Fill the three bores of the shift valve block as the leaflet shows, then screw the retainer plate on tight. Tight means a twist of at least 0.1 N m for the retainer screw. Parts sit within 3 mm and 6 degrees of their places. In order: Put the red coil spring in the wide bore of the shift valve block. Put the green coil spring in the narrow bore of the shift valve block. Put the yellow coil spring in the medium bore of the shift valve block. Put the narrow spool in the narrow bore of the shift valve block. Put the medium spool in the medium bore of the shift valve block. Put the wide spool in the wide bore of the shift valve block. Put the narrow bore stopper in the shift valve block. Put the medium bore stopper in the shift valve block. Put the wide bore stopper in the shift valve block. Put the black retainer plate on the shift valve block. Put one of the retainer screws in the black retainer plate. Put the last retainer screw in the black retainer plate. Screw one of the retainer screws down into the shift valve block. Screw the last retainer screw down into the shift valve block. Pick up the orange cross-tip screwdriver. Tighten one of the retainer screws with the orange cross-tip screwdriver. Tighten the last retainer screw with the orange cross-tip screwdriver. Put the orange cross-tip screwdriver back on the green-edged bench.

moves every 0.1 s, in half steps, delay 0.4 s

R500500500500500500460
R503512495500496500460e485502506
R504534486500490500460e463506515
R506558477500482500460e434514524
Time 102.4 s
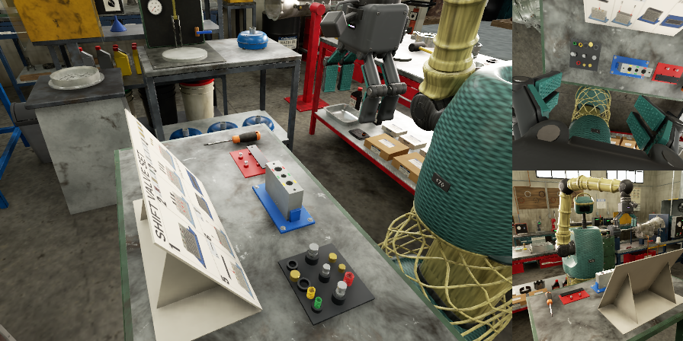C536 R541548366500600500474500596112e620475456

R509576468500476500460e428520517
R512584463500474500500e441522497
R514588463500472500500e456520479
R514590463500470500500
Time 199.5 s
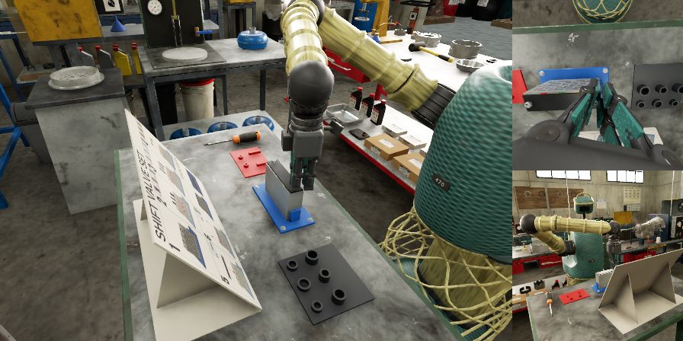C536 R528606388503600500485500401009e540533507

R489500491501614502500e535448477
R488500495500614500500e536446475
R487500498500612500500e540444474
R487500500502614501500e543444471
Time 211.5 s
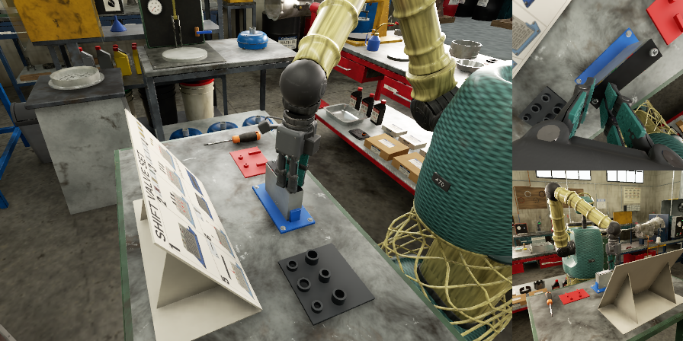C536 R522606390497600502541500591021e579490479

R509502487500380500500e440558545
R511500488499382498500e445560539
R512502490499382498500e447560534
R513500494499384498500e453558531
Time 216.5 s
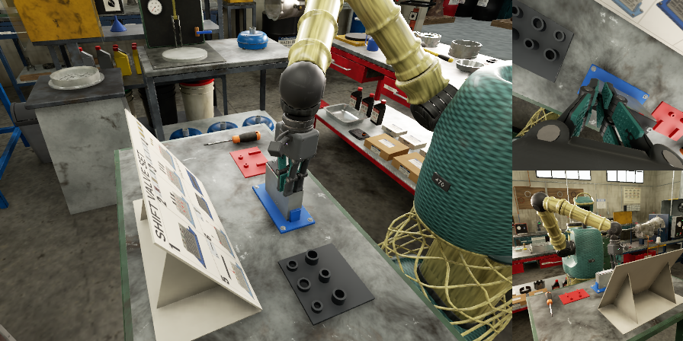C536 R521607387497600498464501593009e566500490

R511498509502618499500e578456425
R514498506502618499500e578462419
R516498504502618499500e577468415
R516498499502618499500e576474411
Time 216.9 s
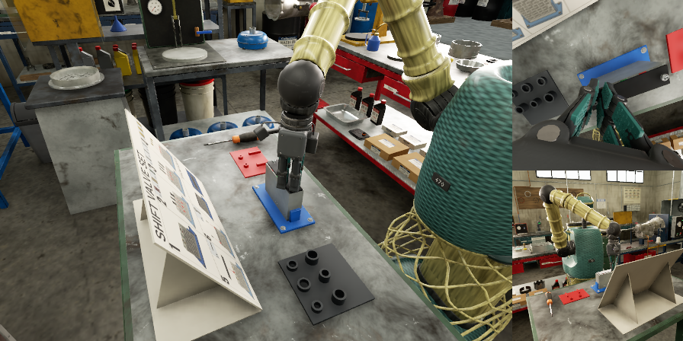C536 R522607390497600500549501587009e581489477

R516498497502618499500e575482409
R515498494502616499500e575490407
R514498492502618499500e572498404
R510498491500592500500
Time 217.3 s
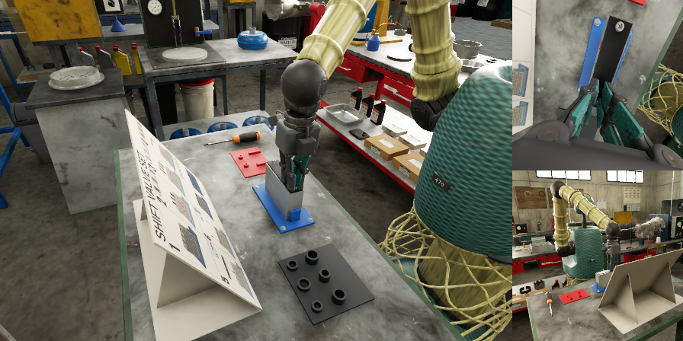C536 R524607392499600502599500517009e597482460

R505498494501544502500
hold
R499498498500500500500
hold
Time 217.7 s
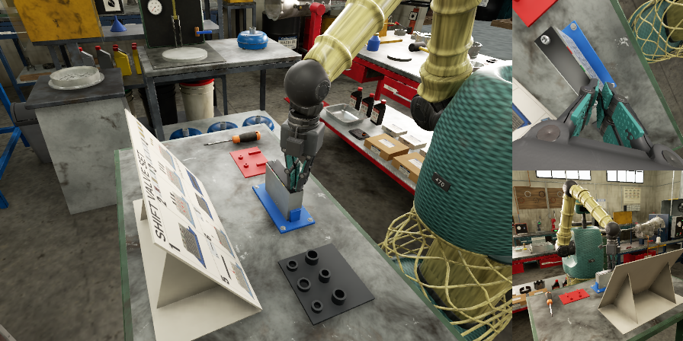C536 R527607391502600502577500436009e611481442

hold
R499498498500498500515
R499498498500498500511
hold
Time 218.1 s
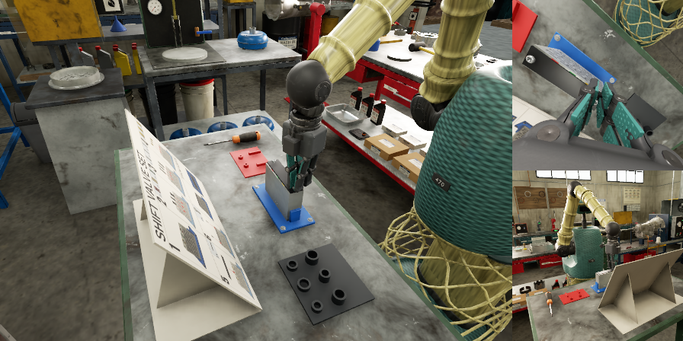C536 R528607391502600502569500428009e613481440

hold
R501496502500494500500
R501488502500482500500
R501484504500464500500
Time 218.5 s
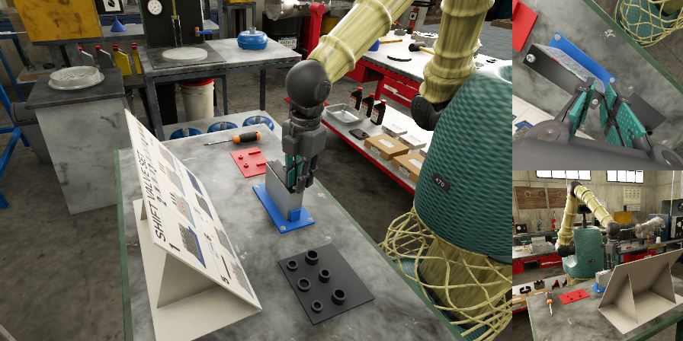C536 R528607391502600502569500428020e613481440

R500486506500442500500e473494556
R495492512500420500500e455496576
R492496515499404498500e444500587
R494496516499396498500e440506593
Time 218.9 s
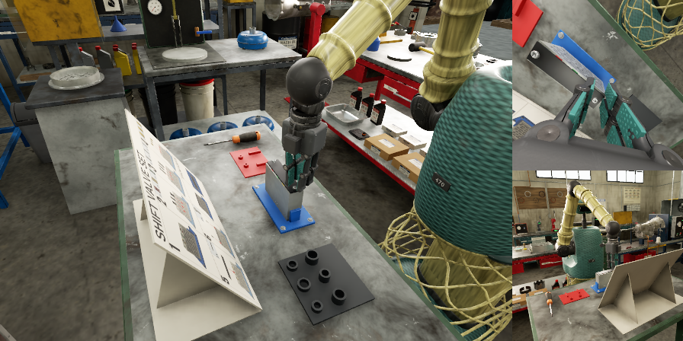C536 R528605391502600503579500439020e612480444

R494496516500392500500e439512597
R494496516500390500500e435518598
R492498517500390500500e434526596
R492500517500388500500e434532594
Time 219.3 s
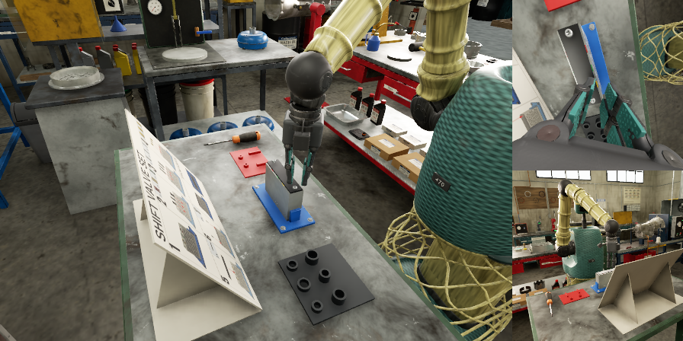C536 R526603394500600503600500502020e601480461

R494498516499390498500e435540592
R495498518499390498500e435546590
R492500517500390500500e435552586
R492500517500390500500e440556578
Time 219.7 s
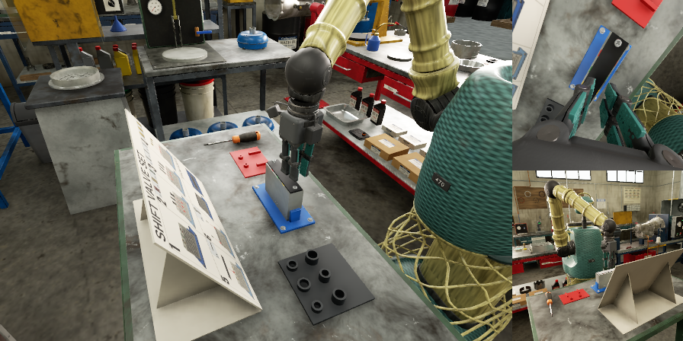C536 R525603398497600502566500576020e587485482

R492500517502390499500e442558573
R492500517500390500500e445560568
R494500516499388498500e448562563
R494500516499388498500e452564556
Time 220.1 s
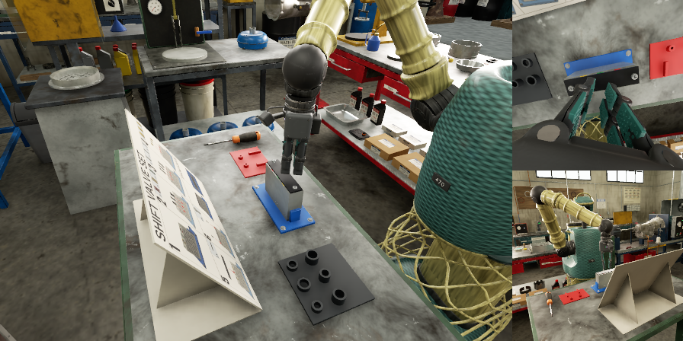C536 R523602401497600499489500599020e573496501

R492500515500390500500e456564550
R492500515500392500500e460562543
R494500516500394500500e465558537
R494502516500394500500e468554532
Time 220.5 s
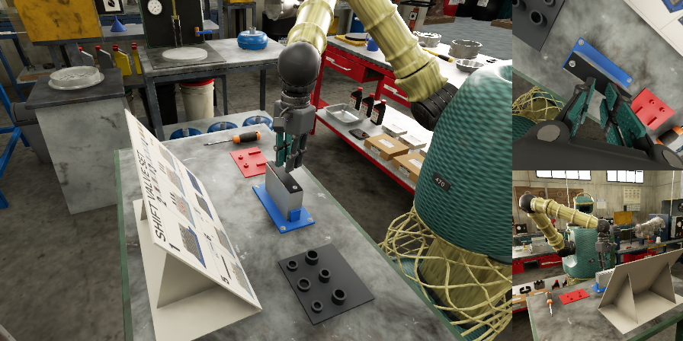C536 R522602405499600497419500558020e562509515

R494502514500394500500e471552527
R494502514502394499500e474550524
R494502516502394499500e475548522
R494500516500394500500e479546521
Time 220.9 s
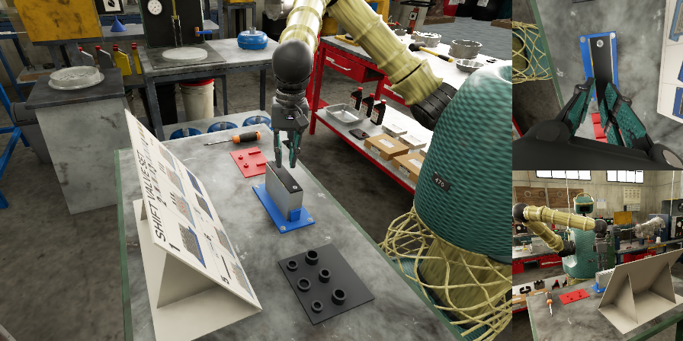C536 R520602409500600497402500482020e554522524

R494500514499396498500e480544518
R494502514500396500500e481542514
R494504514500396500500e483538513
R496506514500400500500e485536513
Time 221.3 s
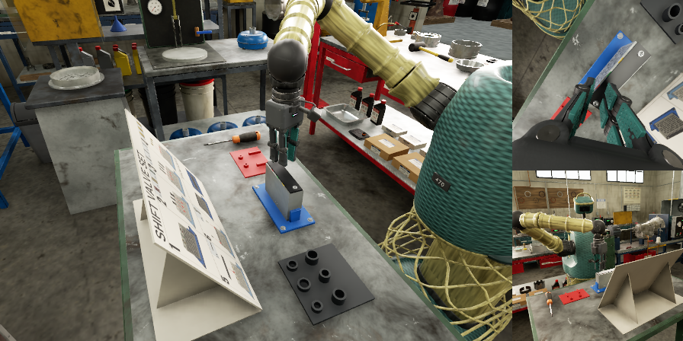C536 R519602413502600499444500417020e549533529

R497506511500414500500e488530510
R498508507500432500500e490526507
R499512504502456499500
R501516502502474499500
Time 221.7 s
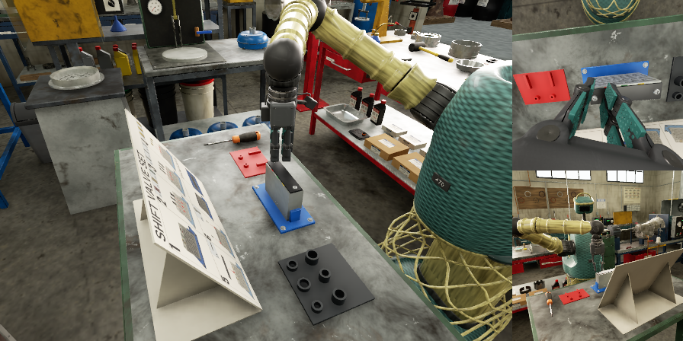C536 R517603416502600500518500402020e545541532

R500512500500488500500
hold
hold
hold
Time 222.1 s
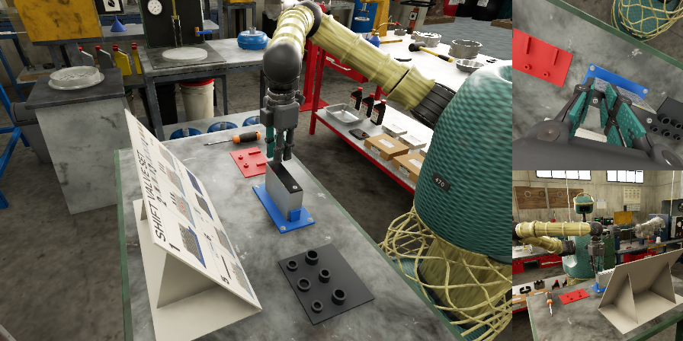C536 R517606417502600502552500415020e544545533

hold
R499500498500500500480
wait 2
R502500499
hold
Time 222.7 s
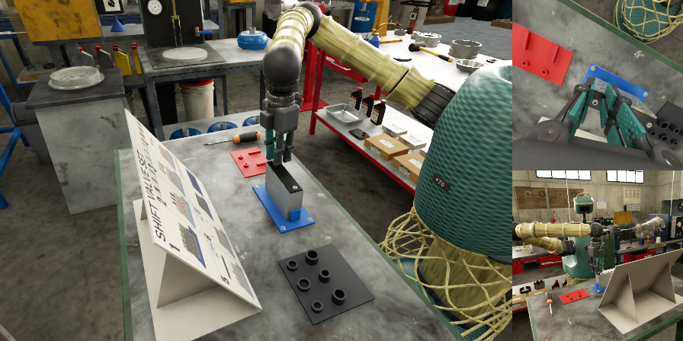C536 R517606417502600501553500416020e544546533

R503500497500528500500
R505500490500570500500e507480494
R505500488500596500500e509474489
R502500487500604500500e513468488
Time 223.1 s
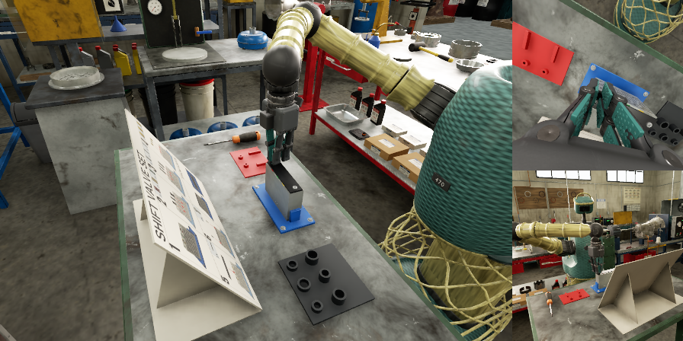C536 R517606417502600501554500416009e544546533

R500500485500606500500e513466488
R498500486500608500500e514464485
R494500487500608500500e516462485
R493500490500608500500e518460484
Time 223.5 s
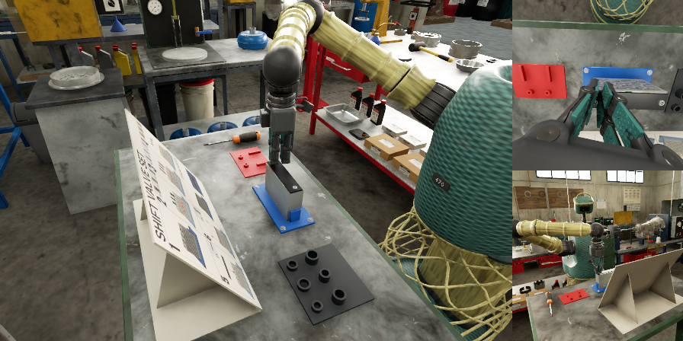C536 R517606415502600500493500400009e546540531

R491500490500610500500e520458484
R490500493501610502500e522456483
R488500495501610502500e524456483
R487500498500610500500e525454480
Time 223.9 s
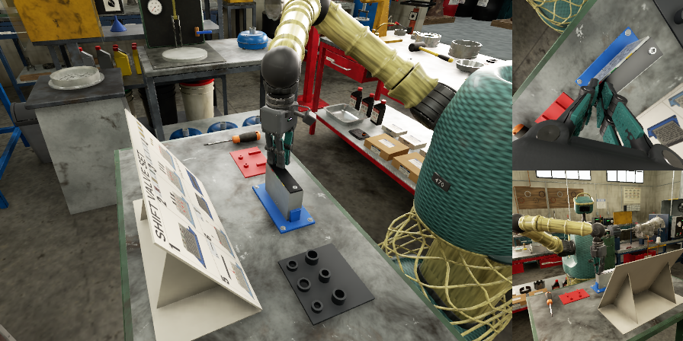C536 R516606413502600498423500436009e549532528

R487500500500610500500e529452479
R488500503501610502500e533450476
R489500505501614502500e536448473
R492500509501616502500e539446468
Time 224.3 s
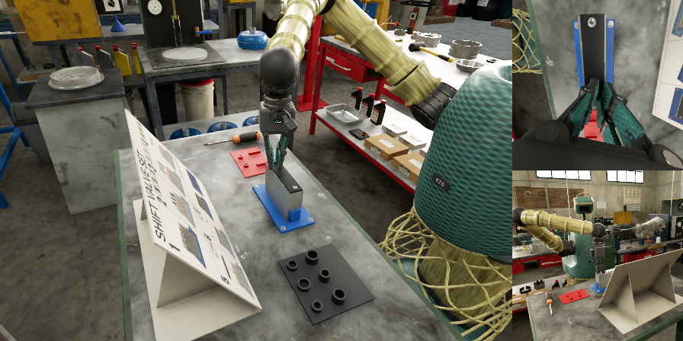C536 R513606412500600497401501513009e554523524

R493500510502614501500e541442463
R495498512502614499500e544442458
R500498513502616499500e547442455
R501498512502616501500e552442449
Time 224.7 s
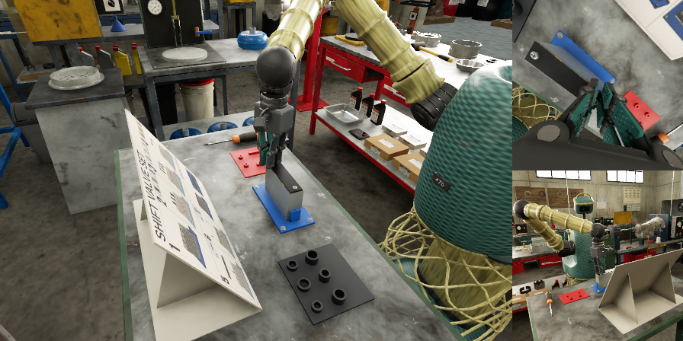C536 R511606413498600497445501583009e561512518

R505498511502614501500e554442442
R507498510502614501500e556442436
R509498510502616499500e558444429
R512498507502616499500e560448422
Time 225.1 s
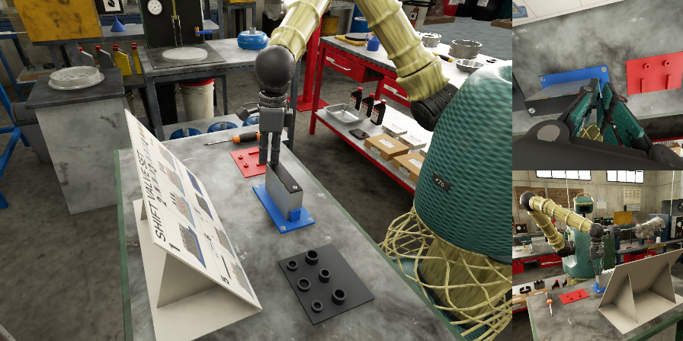C536 R511606416497600500527501596009e571500509

R514498504502614499500e561454417
R515498502502614499500e560460412
R515498500502614499500e560466407
R515500495502614499500e559472402
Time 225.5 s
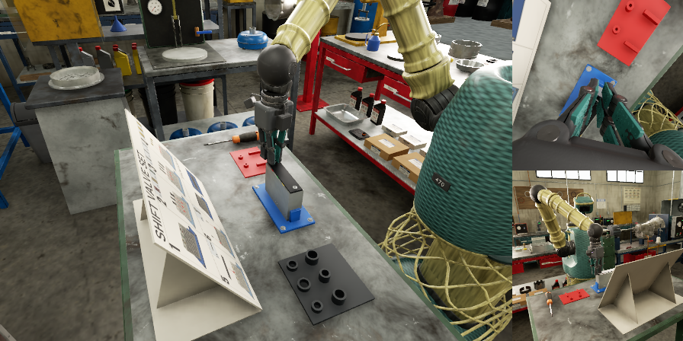C536 R513607418499600502591500542009e583488495

R513500494502612499500e554478401
R509500495502576499500e536488431
R503500497502530499500
R502500499
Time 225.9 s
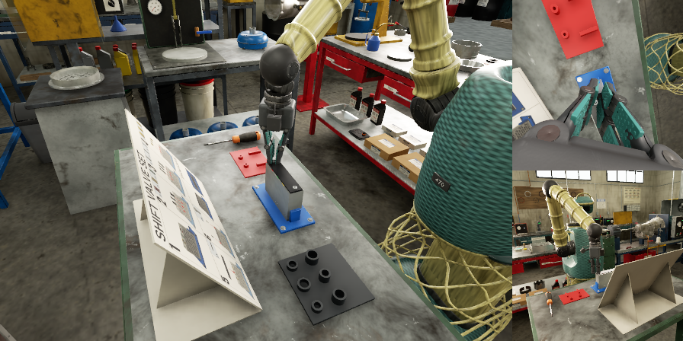C536 R515607418501600502591500458009e596481476

hold
R502500499500500500514
R502500499500500500511
hold
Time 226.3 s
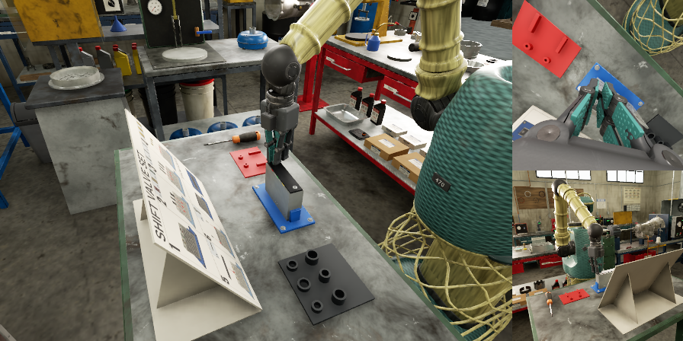C536 R516607418502600502571500430009e601479467

R500500500
R500498500500496500500
R497498503500462500500
R493498504500418500500e459512573
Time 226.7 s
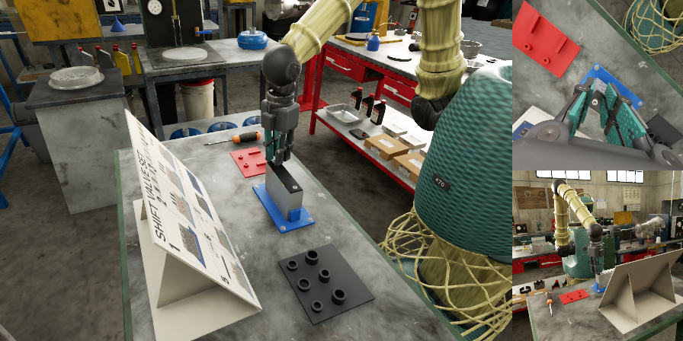C536 R517607418502600502571500430021e601479466

R487500506499394498500e443522596
R485500505499388498500e440530595
R485498500500388500500e443534590
R488498495500388500500e443538583
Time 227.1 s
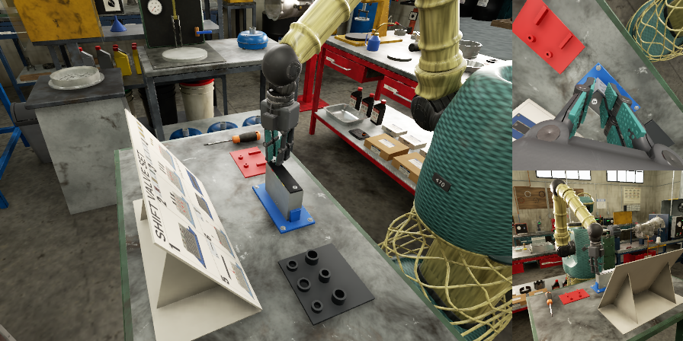C536 R516606418501600502589500454021e597480474

R488500495500388500500e441544578
R490502493500388500500e442548573
R491500490500388500500e444550566
R494500487500388500500e447554559
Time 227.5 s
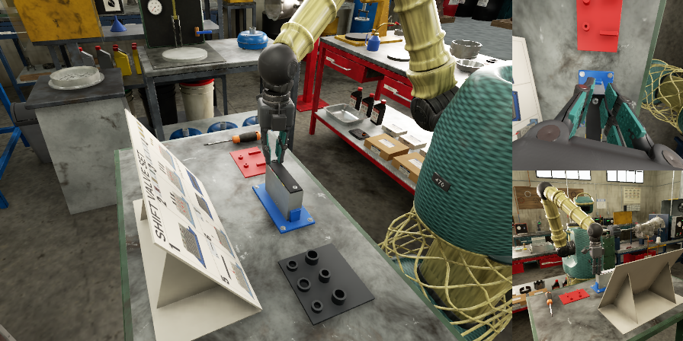C536 R513606418499600503593500536021e584488493

R496500487499388498500e449556553
R498502486499388498500e451556548
R500500485500388500500e454554543
R504500486500388500500e457554538
